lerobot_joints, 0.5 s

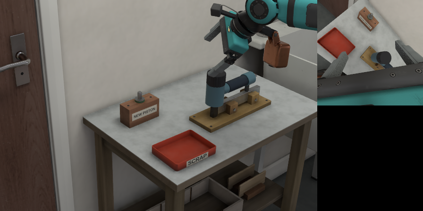R joints -22 -25 119 -1 46 134, 512 181 274, 60 24 -76, 77 -43 47, 110. Camera -515 994 854, 74 -46 -49, -53 -85 1
{"j1.pos": -22.1, "j2.pos": -24.8, "j3.pos": 118.8, "j4.pos": -0.7, "j5.pos": 45.8, "j6.pos": 133.8, "grip.pos": 100}

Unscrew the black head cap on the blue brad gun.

{"j1.pos": -10.8, "j2.pos": -27.2, "j3.pos": 123.3, "j4.pos": 0.4, "j5.pos": 33.7, "j6.pos": 149.5, "grip.pos": 100}
